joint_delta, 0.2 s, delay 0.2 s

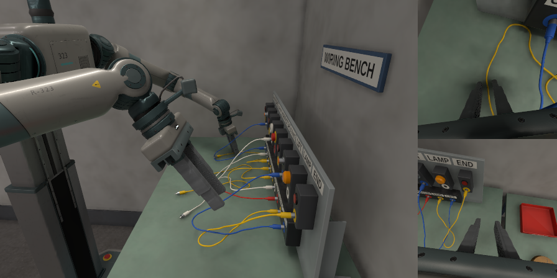R joints 72 71 -72 123 58 -72 54, 622 -390 320, 57 1 -82, 2 -100 0, 34. L joints 46 54 -69 89 49 -66 65, 634 455 18, 27 14 -95, 44 -90 0, 24. Torso joints 859. Base. Camera 667 -794 607, -13 91 -38, 99 12 -3

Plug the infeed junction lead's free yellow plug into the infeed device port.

L499499500499499501500476 B500500500
